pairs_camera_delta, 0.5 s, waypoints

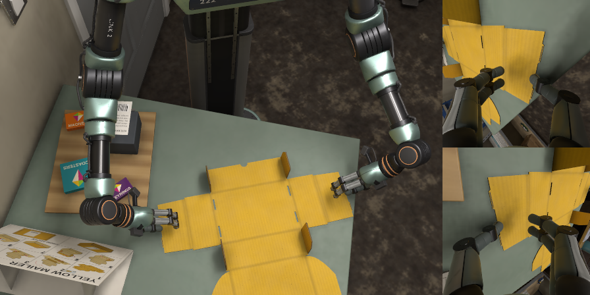R -152 214 1279, 59 27 76, 79 -38 -47, 41, tips 0 -31 146, 12 28 147, -12 28 147. L 349 126 1329, -60 47 65, 77 11 63, 42, tips 0 31 145, 12 -28 147, -12 -28 147. Base. Camera 1278, 1 -44 -90

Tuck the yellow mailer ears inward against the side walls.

R: position x=+12 y=-13 z=-21 rotation rx=+0.2 ry=+0.7 rz=-0.4 grip=-11 thumb thumb_x=+0 thumb_y=+5 thumb_z=+0 index index_x=+0 index_y=+0 index_z=+0 middle middle_x=+0 middle_y=+0 middle_z=+0 | L: position x=-9 y=-10 z=-24 rotation rx=+0.0 ry=-0.6 rz=+0.3 grip=-12 thumb thumb_x=+0 thumb_y=-6 thumb_z=+0 index index_x=+0 index_y=+0 index_z=+1 middle middle_x=+0 middle_y=+0 middle_z=+1 | base forward=+0 left=+0 turn_left=+0.0
